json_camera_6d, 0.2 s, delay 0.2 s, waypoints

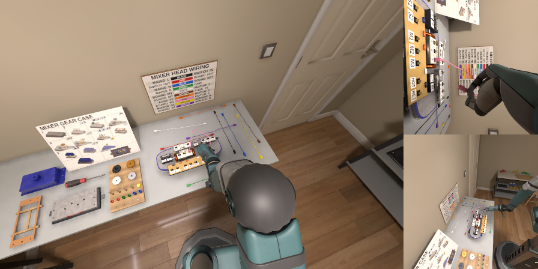R 38 62 802, 32 -22 92, -73 -67 10, 0, tips 15 43 108, 19 52 110, 7 46 62. Base. Head 82 58. Camera 930, 0 -53 -85
{"arm": {"position": [0.038, 0.062, 0.802], "rotation": [-0.597, 0.709, 0.375, -0.734, -0.672, 0.100], "gripper": 0.000, "thumb": [0.015, 0.043, 0.108], "index": [0.019, 0.052, 0.110], "middle": [0.007, 0.046, 0.062]}, "base": [0.000, 0.000, 0.000], "head": [1.432, 1.014]}

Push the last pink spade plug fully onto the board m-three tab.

{"arm": {"position": [0.010, 0.068, 0.799], "rotation": [-0.576, 0.734, 0.359, -0.764, -0.640, 0.080], "gripper": 0.000, "thumb": [0.020, 0.058, 0.098], "index": [0.023, 0.036, 0.098], "middle": [0.007, 0.046, 0.061]}, "base": [0.000, 0.000, 0.000], "head": [1.422, 1.013]}
